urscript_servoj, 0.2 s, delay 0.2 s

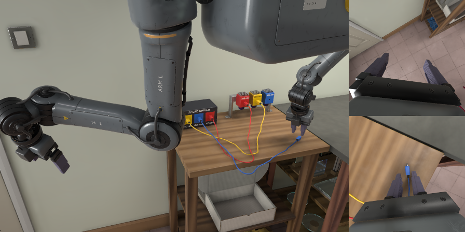R joints 34 68 -95 93 -28 -44 -11, 288 -497 57, 15 -35 -92, -92 -39 0, 27. L joints 9 -8 53 105 51 -106 26, 335 483 203, 37 -20 -91, -75 -64 -16, 94. Torso joints 626. Base. Camera -403 440 663, 80 -39 -45, -45 -89 -2
servoj([0.6003, 1.1786, -1.6585, 1.6303, -0.4825, -0.7611, -0.1846]) # right
rq_move(181) # right
servoj([0.1593, -0.1477, 0.9258, 1.8338, 0.8875, -1.8485, 0.4605]) # left
rq_move(0) # left
set_torso([0.626])
set_base([0.000, 0.000, 0.0000])

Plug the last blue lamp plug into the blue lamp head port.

servoj([0.5934, 1.1645, -1.6540, 1.6100, -0.4864, -0.7624, -0.1662]) # right
